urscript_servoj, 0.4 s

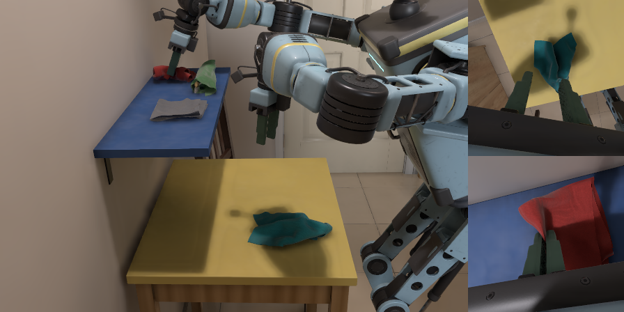R joints 126 7 -82 43 -102 86 -144, 719 -109 364, 39 1 -92, 0 -100 -1, 4. L joints 125 47 -88 119 96 -94 42, 443 192 281, 11 1 -99, -50 -87 -6, 37. Torso joints 429. Base. Camera 435 1187 715, 8 -90 -44, -100 -6 -5
servoj([2.1994, 0.1251, -1.4246, 0.7508, -1.7831, 1.5095, -2.5216]) # right
rq_move(247) # right
servoj([2.1895, 0.8149, -1.5281, 2.0748, 1.6692, -1.6403, 0.7412]) # left
rq_move(169) # left
set_torso([0.429])
set_base([0.000, 0.000, 0.0000])

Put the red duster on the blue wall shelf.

servoj([2.1856, 0.0898, -1.4292, 0.7072, -1.7791, 1.5078, -2.5299]) # right
rq_move(246) # right
